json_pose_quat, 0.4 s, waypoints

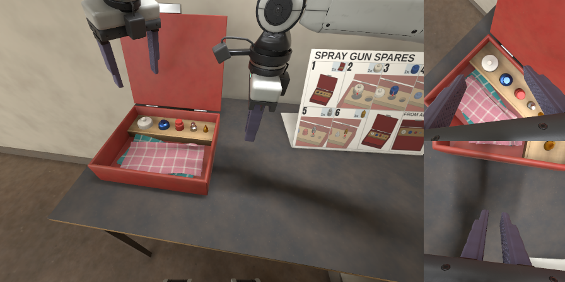R 455 -99 139, 1 0 -100, 99 -16 1, 20. L 585 199 230, 22 22 -95, 70 -71 0, 94. Head 0 48. Camera 149 0 445, 67 0 -74, 0 -100 0
{"right": {"position": [0.455, -0.099, 0.139], "rotation": [0.001, 0.761, 0.649, 0.004], "gripper": 0.020}, "left": {"position": [0.585, 0.199, 0.230], "rotation": [0.059, -0.913, -0.376, -0.145], "gripper": 0.094}, "head": [-0.002, 0.836]}

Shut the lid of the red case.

{"right": {"position": [0.451, -0.149, 0.147], "rotation": [0.001, 0.759, 0.651, 0.001]}, "left": {"position": [0.615, 0.179, 0.280], "rotation": [0.055, -0.943, -0.246, -0.218]}}
